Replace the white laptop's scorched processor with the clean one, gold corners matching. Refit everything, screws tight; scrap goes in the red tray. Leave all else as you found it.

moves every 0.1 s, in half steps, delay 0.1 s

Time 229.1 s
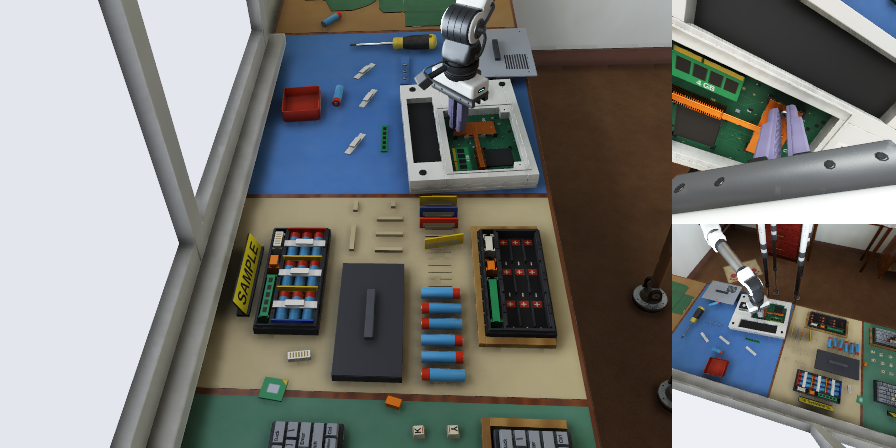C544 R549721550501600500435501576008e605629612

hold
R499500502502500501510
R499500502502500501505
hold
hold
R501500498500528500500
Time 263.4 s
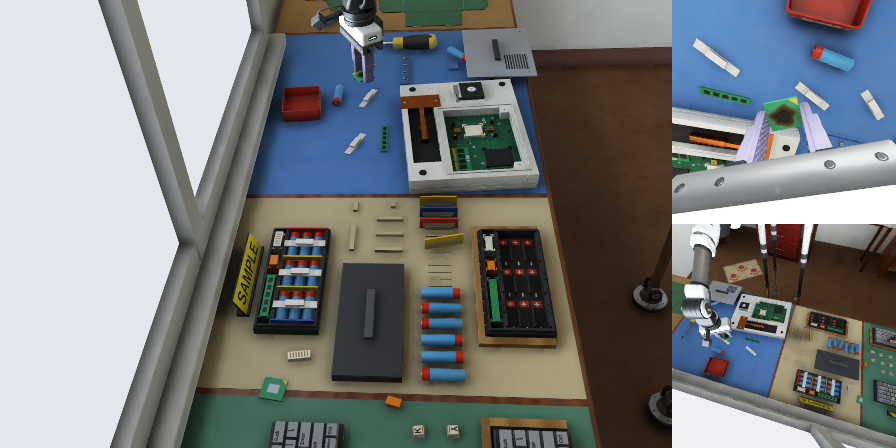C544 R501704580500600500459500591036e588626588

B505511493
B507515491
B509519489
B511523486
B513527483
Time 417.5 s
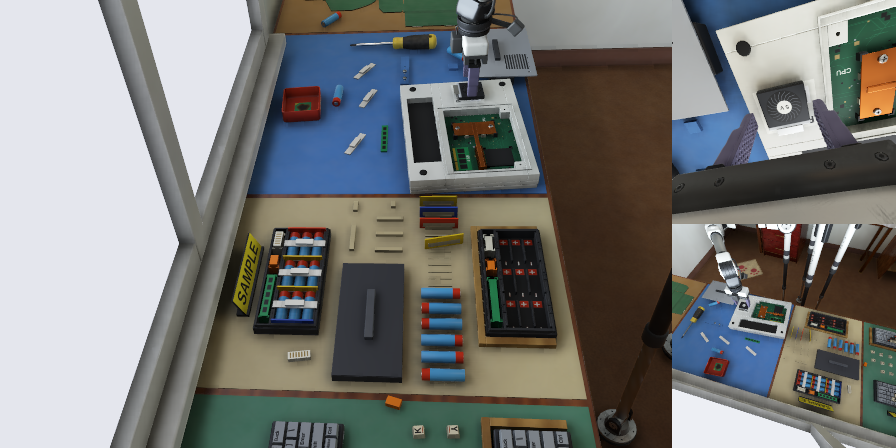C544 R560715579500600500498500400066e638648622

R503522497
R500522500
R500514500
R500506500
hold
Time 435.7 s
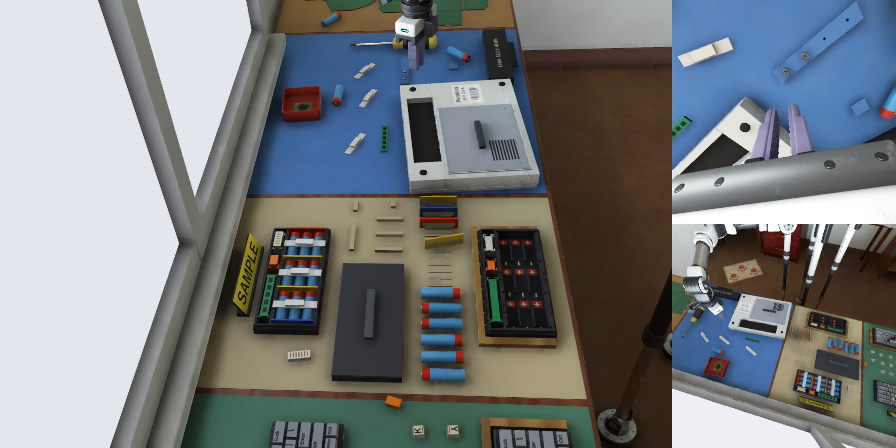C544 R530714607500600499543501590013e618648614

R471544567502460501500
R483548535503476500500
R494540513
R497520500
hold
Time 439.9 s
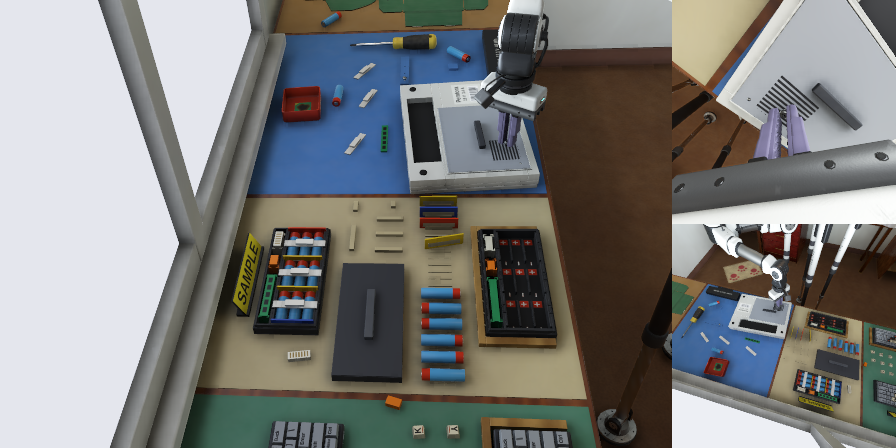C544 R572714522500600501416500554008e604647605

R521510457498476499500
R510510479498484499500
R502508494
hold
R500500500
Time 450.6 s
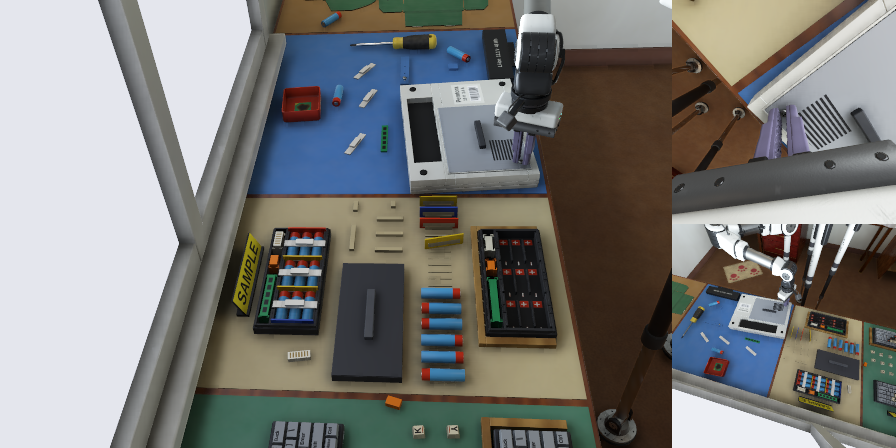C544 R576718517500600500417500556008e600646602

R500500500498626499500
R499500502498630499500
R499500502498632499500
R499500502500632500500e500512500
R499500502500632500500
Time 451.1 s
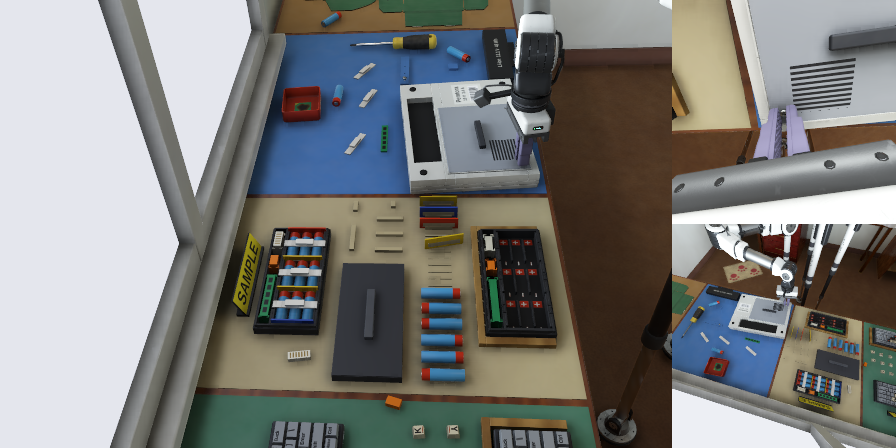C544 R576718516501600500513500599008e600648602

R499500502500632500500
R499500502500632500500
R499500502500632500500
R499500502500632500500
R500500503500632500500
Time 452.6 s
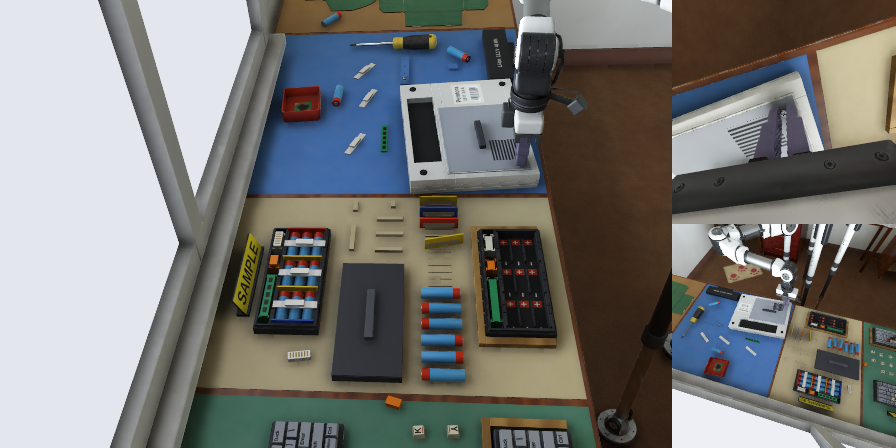C544 R575718516500600500464500407008e601655602

R502500501498632499500
R502500501498632499500
R503500500498630499500e501522498
R503500500500612500500
R501500498500566500500
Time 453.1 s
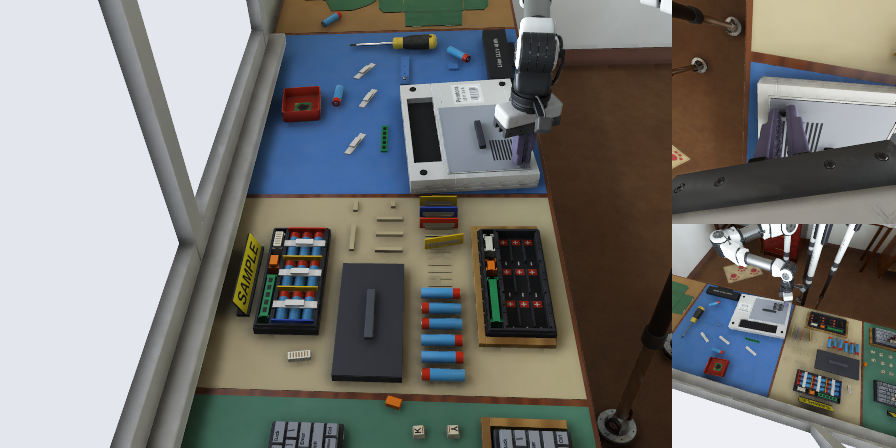C544 R576718517499600500401499488008e601659603

hold
R500500500500504497500
hold
R500500500500500500500
hold
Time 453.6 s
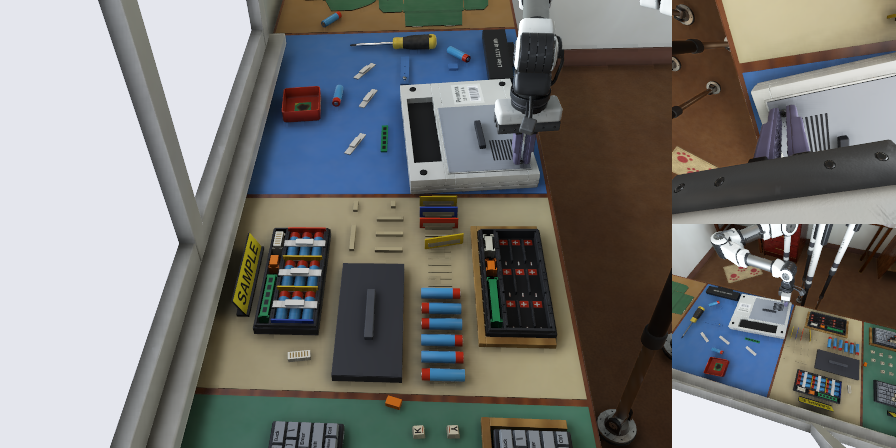C544 R576718517500600500400500499008e601659602

hold
R500500500500500500510
R500500500500500500505
hold
hold
R500500500500496500500
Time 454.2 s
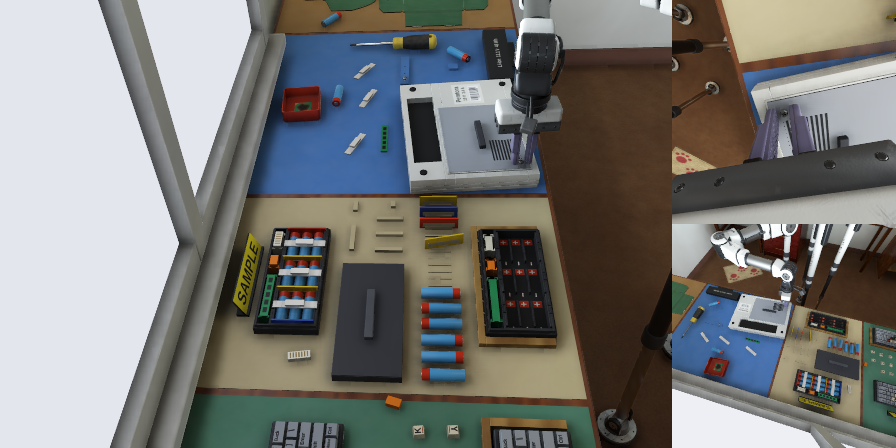C544 R576718517500600500400500499013e601659602

R500500500500460500500
R500500500500412500500
R500500500500378500500
R500500500500370500500e500488500
R501500498500368500500
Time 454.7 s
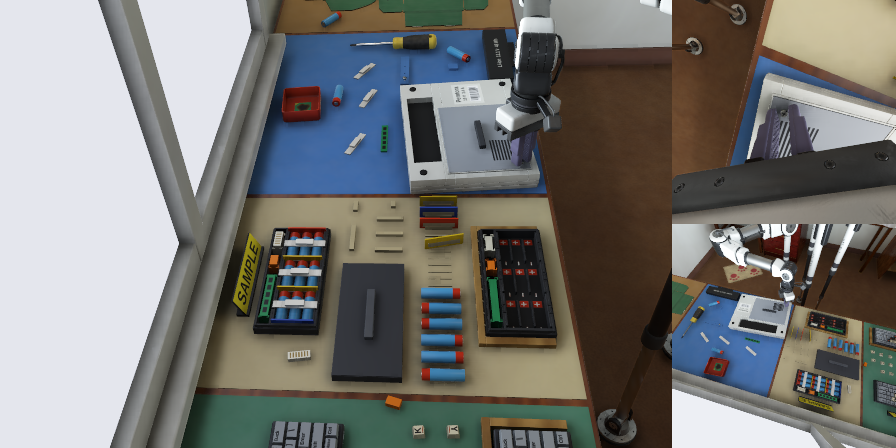C544 R576718517500600500425500434013e601657603

R500500500502368501500
R500500500502368501500e498488499
R500500500502370501500
R501500498500370500500
R500502500500368500500e500492500
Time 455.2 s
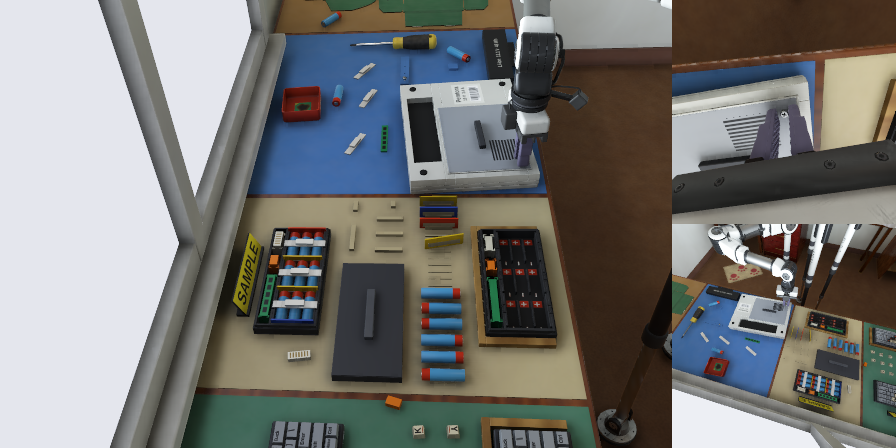C544 R576718516500600500527500404013e601653602

R500500500500368500500
R500500500502368501500e500494500
R500500500502368501500
R500500500500368500500e500490500
R500502500500370500500
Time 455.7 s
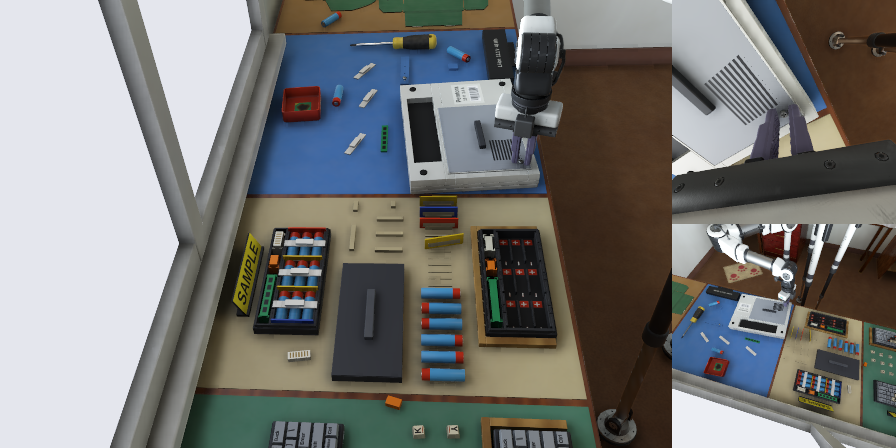C544 R576718516500600500599500484013e600650602

R500498500500370500500e500494500
R500498500502368501500
R500500500502368501500e500496500
R499500502502368501500
R500500500500370500500e500496500
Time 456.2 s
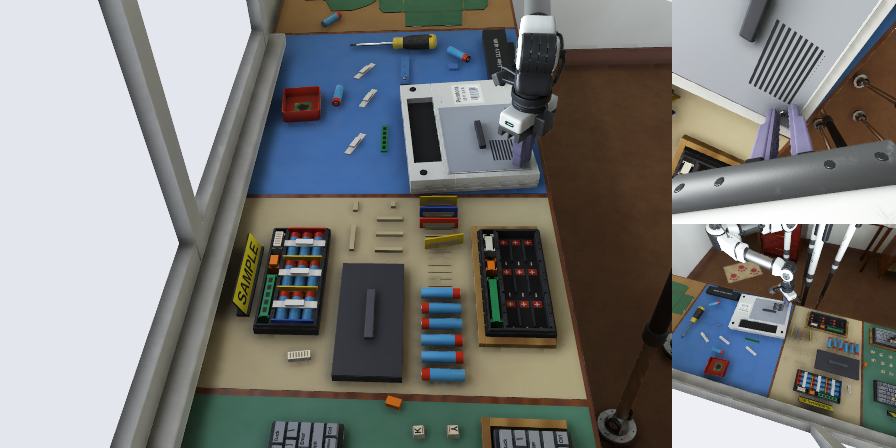C544 R576718517500600500557500582013e600648602

R500500500501368498500
R500500500501368498500e500498500
R500498500502368501500
R500500500502370501500
R500496500502370501500e500492500
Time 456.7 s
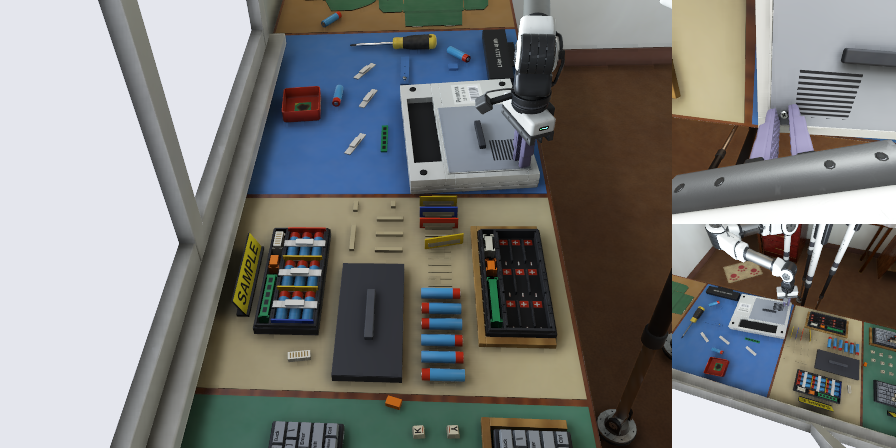C544 R576718517500600500451500587013e600646602

R500502500500372500500
R500502500500408500500
R499500502500456500500
hold
R500500500
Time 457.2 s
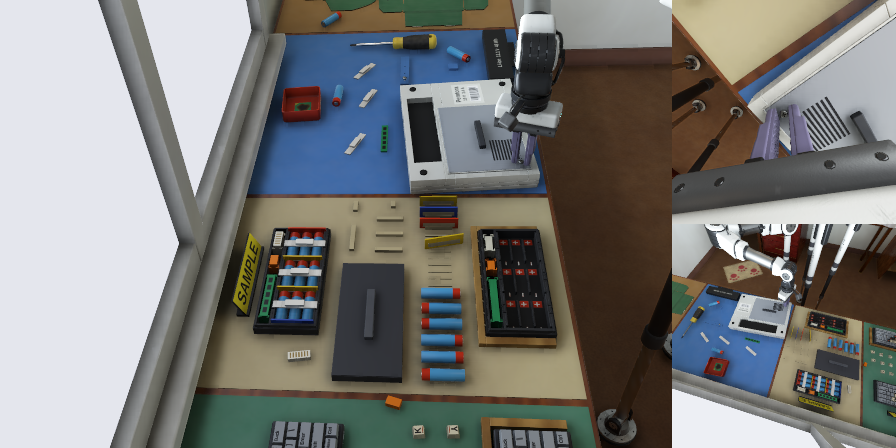C544 R576718517500600500409500541013e600646602

hold
R500500500500502500487
hold
R500500500500500500500
hold
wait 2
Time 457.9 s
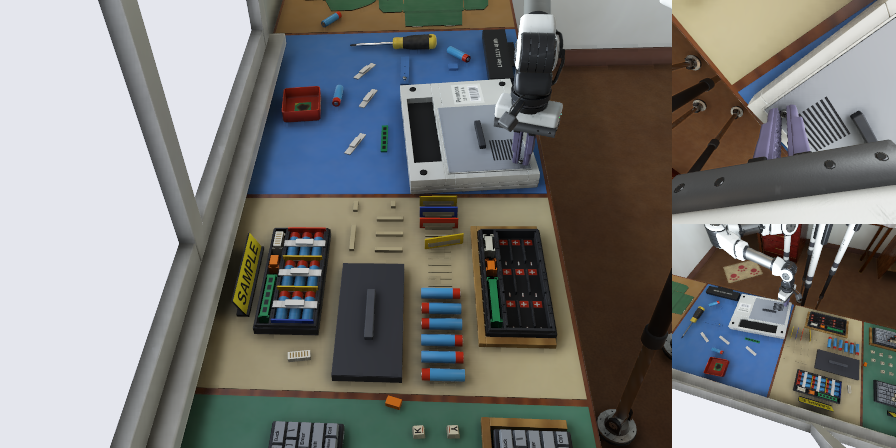C544 R576718517500600500409500541008e600646602

R500500500500518500500
R500500500500564500500
R500500500500608500500
R500500500498628499500
R500500500498630499500
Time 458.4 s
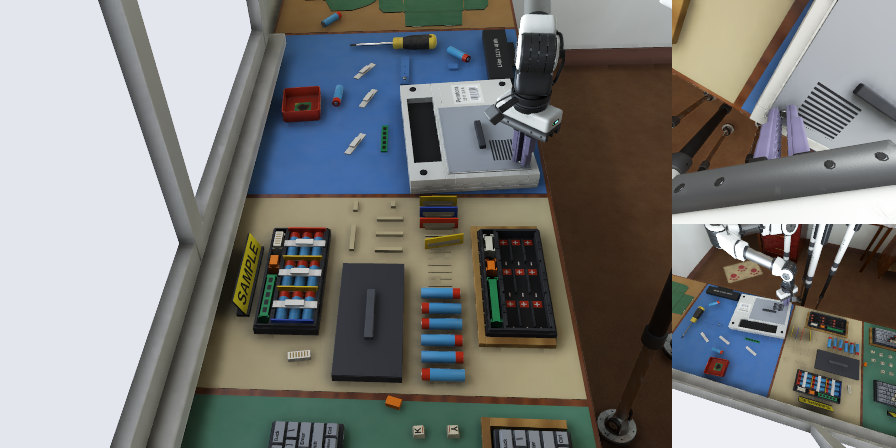C544 R576718517500600500448500586008e600646602

R500500500498632499500
R500500500500632500500
R500500500500632500500
R500500500500632500500
R500500500498632499500
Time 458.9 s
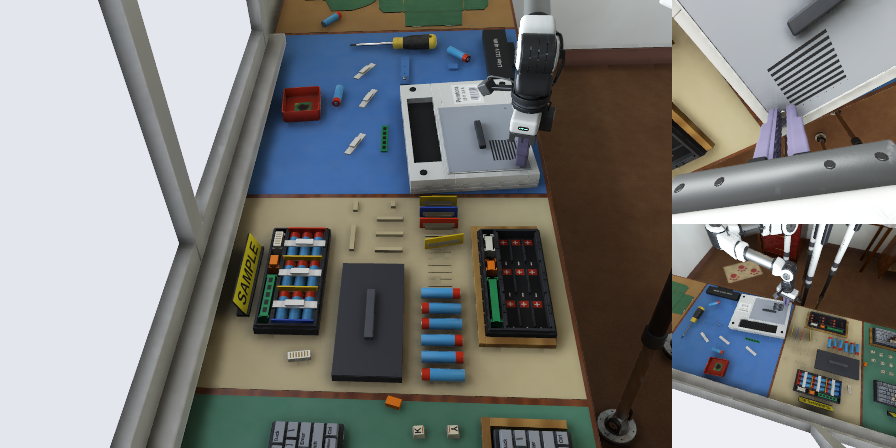C544 R576718516500600500555500583008e600647602

R499500502497630500500
R499500502499630502500e505526507
R500500503500632500500
R502500501500632500500
R502500501500632500500
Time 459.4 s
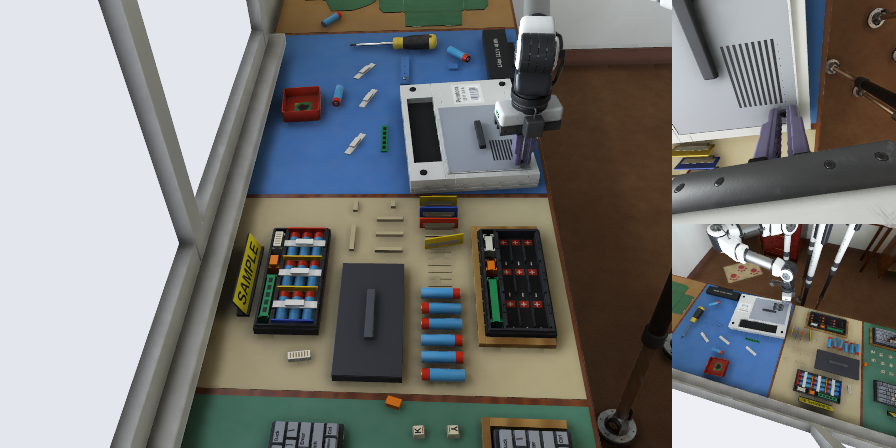C544 R576718516500600500599500486008e600651602

R502500501500632500500
R502500501498632499500
R502500501498630499500
R502500501498630499500
R502500501500632497500
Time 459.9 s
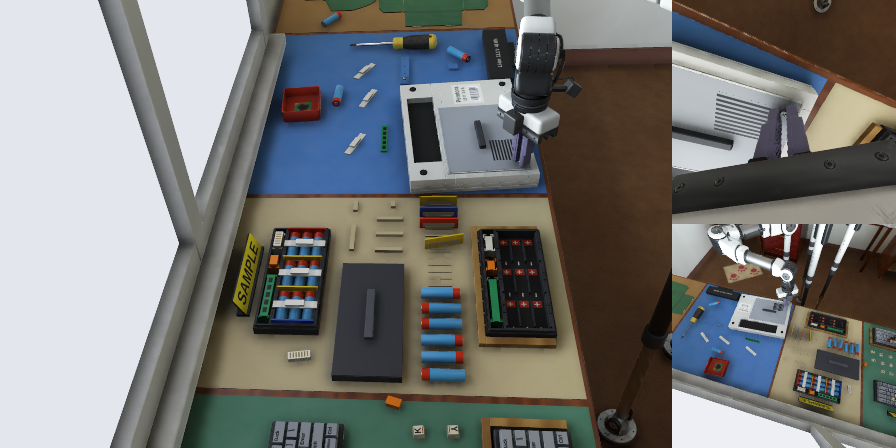C544 R575718516499600500531500405008e601654602

R502500501500632497500
R502500501498632499500
R502500501500630500500
R502500501500630500500
R502500501498632499500
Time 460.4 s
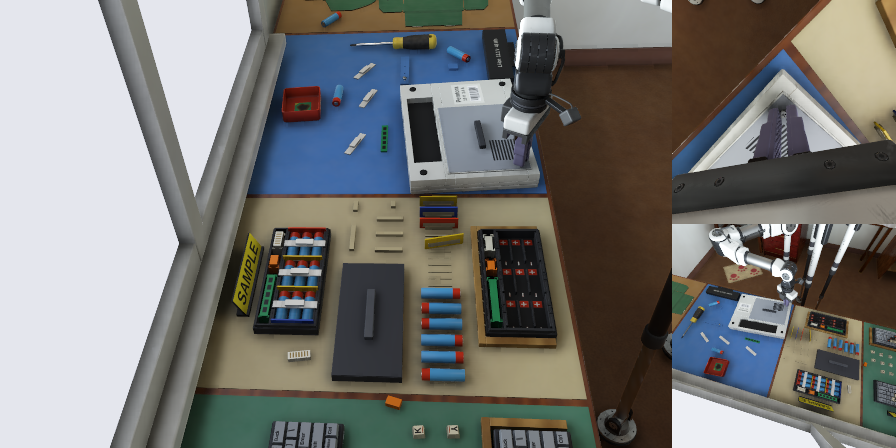C544 R575718516500600500427500431008e601657602

R502500501498632499500
R502500501498612499500
R502500501501566498500
R502500501501524498500
hold
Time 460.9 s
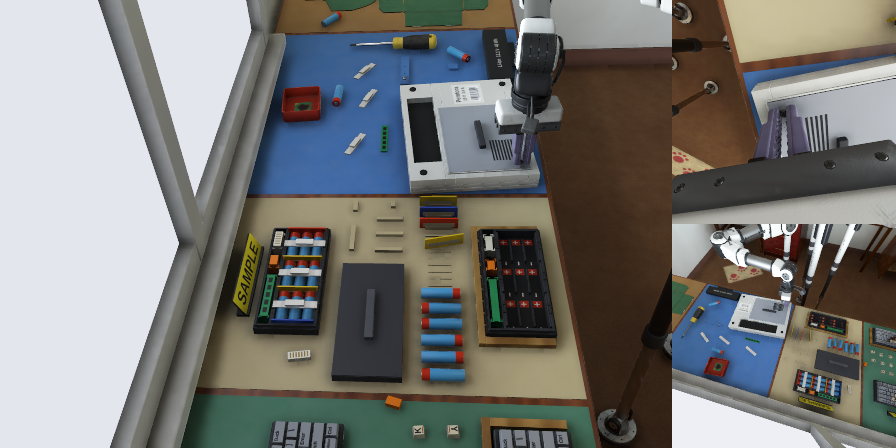C544 R576718516500600500400500499008e601659602

hold
R500500500500500500510
R500500500500500500505
hold
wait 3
R500500500500480500500
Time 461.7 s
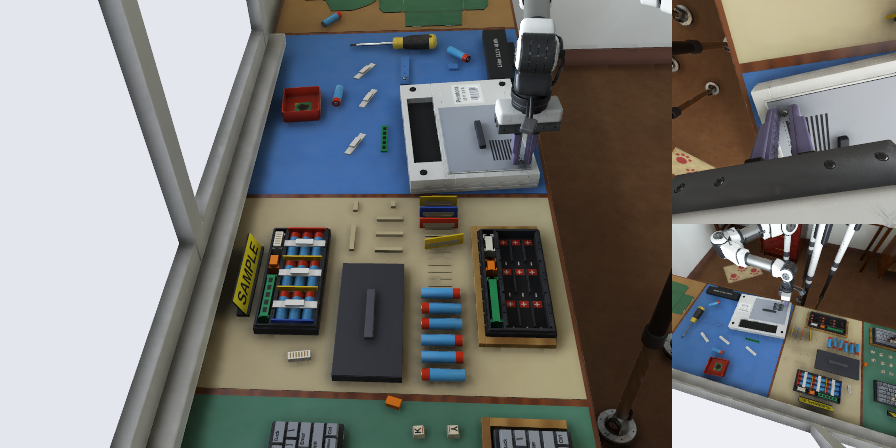C544 R576718517500600500400500499013e601659602

R500500500500434500500e500498500
R500500500500392500500
R500500500500372500500
R500500500502370501500
R501500498502370501500e498488499
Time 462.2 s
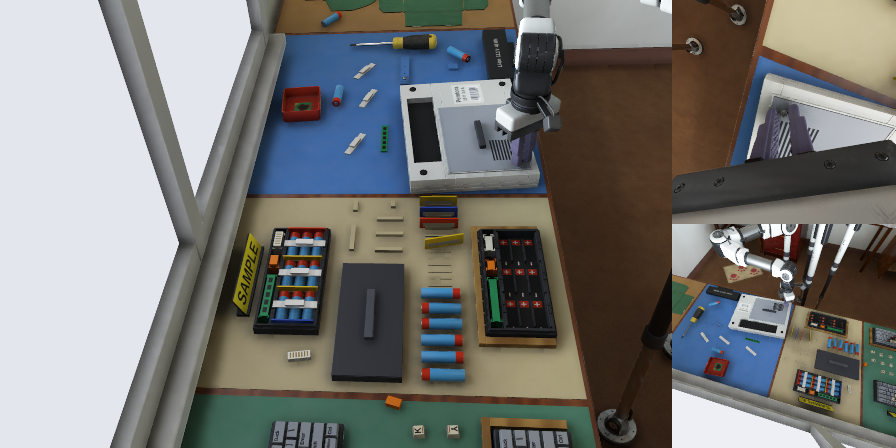C544 R576718517500600500425500433013e601656603

R500500500502368501500
R500500500500368500500e500490500
R500502500500368500500
R500498500500368500500e497490500
R500498500502368501500
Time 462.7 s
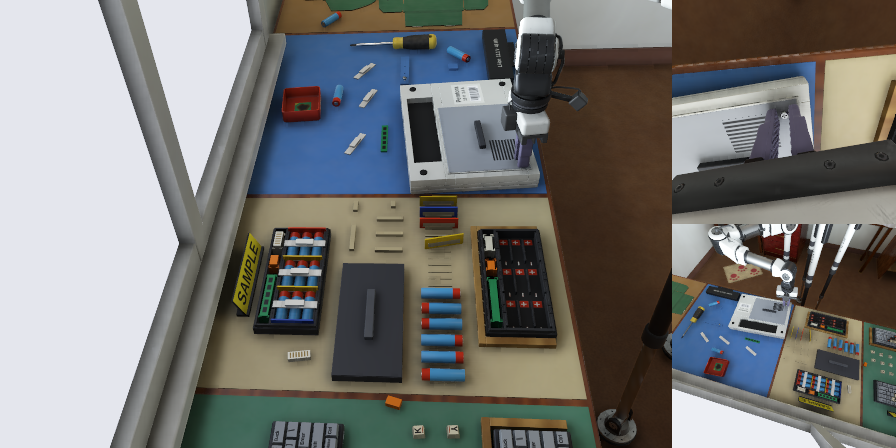C544 R576718517500600500528500404013e601653602

R500500500502370501500
R500498500500370500500
R500502500500368500500
R500502500500368500500e500496500
R500500500502368501500
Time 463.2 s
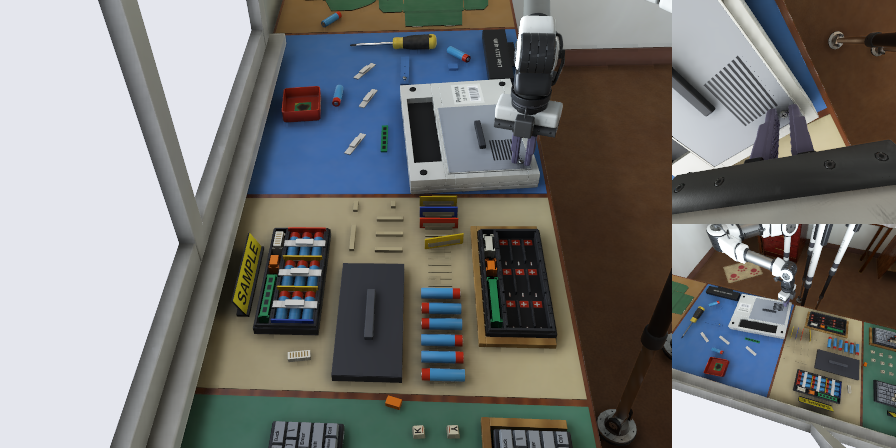C544 R576718517500600500599500484013e600650602

R500500500502370501500
R500500500502368501500e500494500
R500500500500368500500
R500500500500368500500
R500498500502370501500
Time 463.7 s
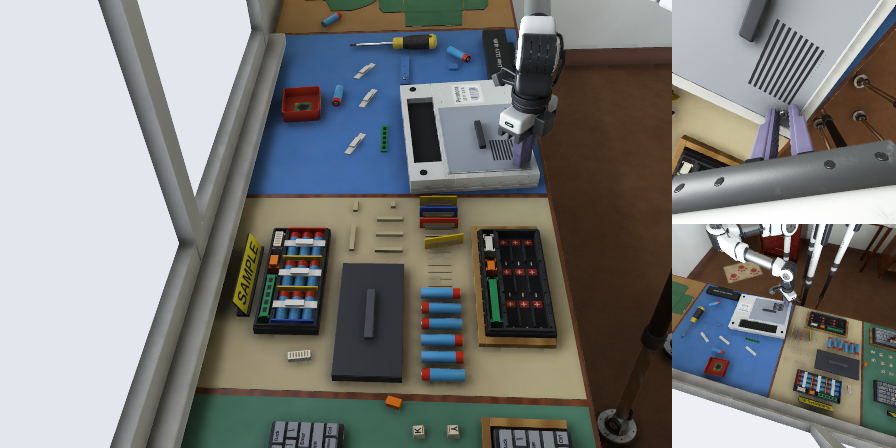C544 R576718517500600500557500582013e600648602

R500500500502370501500
R500500500503368500500e497496497
R500500500501368498500
R500500500500368500500
R500500500500370500500
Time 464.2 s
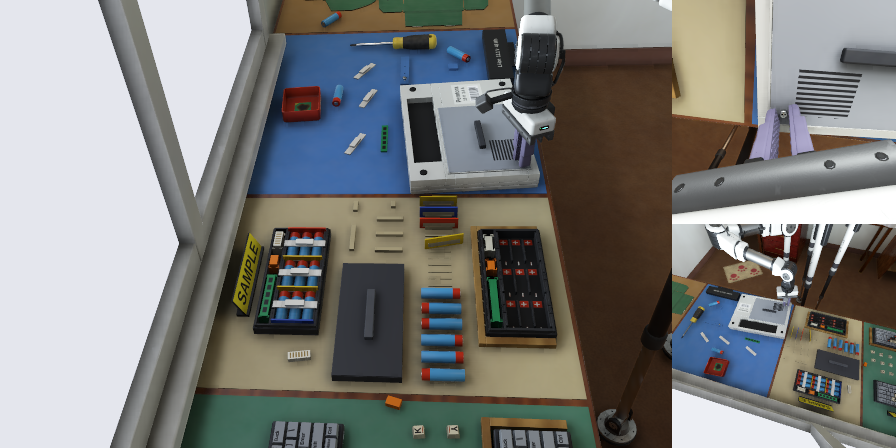C544 R576718516500600500450500587013e600647602

R500500500502388501500
R500500500502434501500
R500500500500476500500
R500500500500496500500
hold
